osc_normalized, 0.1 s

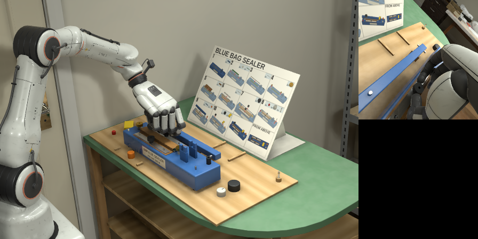R 610 100 80, 0 -1 -100, 26 -96 1, 15, tips 23 41 154, 26 91 157, 9 63 99, -14 58 88, -31 58 79. Base. Camera -321 -1293 960, 52 73 -44, 80 -60 -5

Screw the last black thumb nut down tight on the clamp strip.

[0.000, 0.000, 0.000, 0.000, 0.000, 0.000, 0.87, -0.039, 0.023, 0.000, 0.035, -0.018, 0.000, 0.000, 0.000, 0.000, 0.000, 0.000, 0.000, 0.000, 0.000, 0.000, 0.000, 0.000, 0.000]
